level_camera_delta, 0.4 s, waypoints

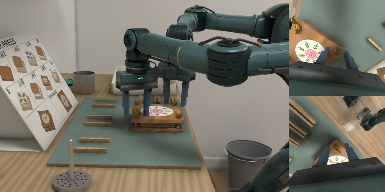R 106 325 1097, 0 100 0, 85 0 -53, 50. L -15 327 977, 0 100 0, -92 0 -39, 50. Base. Camera 392, 1 27 96, 100 -2 0

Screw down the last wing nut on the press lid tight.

R500500500501489500500 L500498500500501500500 B500500500
